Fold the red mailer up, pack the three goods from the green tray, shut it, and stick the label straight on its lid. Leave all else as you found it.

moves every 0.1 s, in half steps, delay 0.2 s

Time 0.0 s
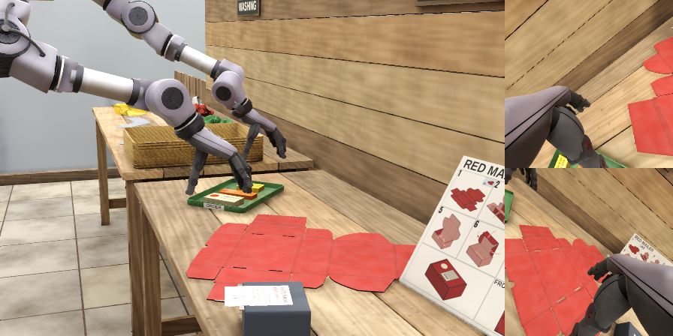C513 R482581554500600500595500532096t515488623i526605624m505606625r484606622l460602603e384507529 L507588669500600500405500468096t515512623i526395624m505394625r484394622l460398603e419493685

hold
Lm500502500
Lm500519499r501511501l500502501
Lm500544485r504542494l505524507
Lm500555462r505563467l511553495
Li500501500m500541456r503550447l512560467
Lm500518469r501522457l507538454
Lm500504487r500504479l501510466
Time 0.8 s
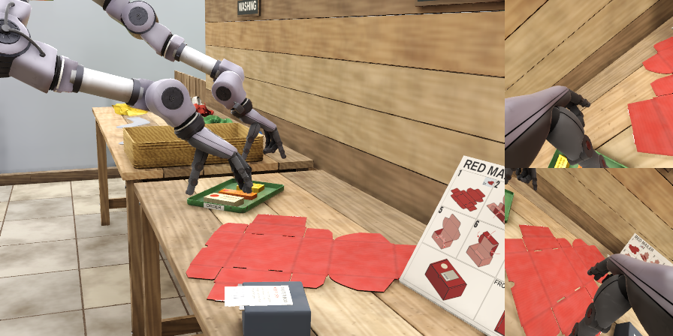C513 R482581554500600500595500532096t515488623i526605624m505606625r484606622l460602603e384507529 L507588669500600500405500468081t515512623i526395624m505439609r488438613l466425610e419493685

Li500499500m500501494r500501493l499499485
Lm500500496r500500495l500499494
Rm500498500 Lm500500497l500500496
Rm500481499r501490501l500498501
Rm500456485r504458494l505476507
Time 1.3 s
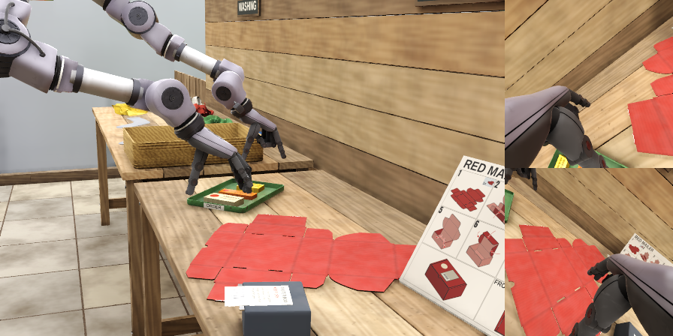C513 R482581554500600500595500532096t515488623i526605624m505606625r484606622l460602603e384507529 L507588669500600500405500468072t515512623i526395624m505457575r489460567l473462561e419493685

Rm500445462r505437467l511447495
Ri500499500m500459456r503449447l512440467
Rm500482469r501478457l507462454
Rr500496479l501490466
Ri500501500m500499494r500499493l499501485
